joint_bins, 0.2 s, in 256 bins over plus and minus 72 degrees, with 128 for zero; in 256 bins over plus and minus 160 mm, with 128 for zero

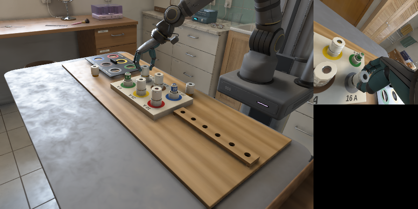R joints 0 20 -38 113 43 20 -38, 461 -246 85, -1 2 -100, 86 -52 -2, 26, tips 12 20 104, 21 60 105, 5 59 105. Torso joints 499. Base. Camera 938 408 408, -55 -66 -52, -78 62 4

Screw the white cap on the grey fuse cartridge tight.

99 155 96 122 123 143 181 35 128 128 128 128 128 128 128 128 128 128 128 128 128
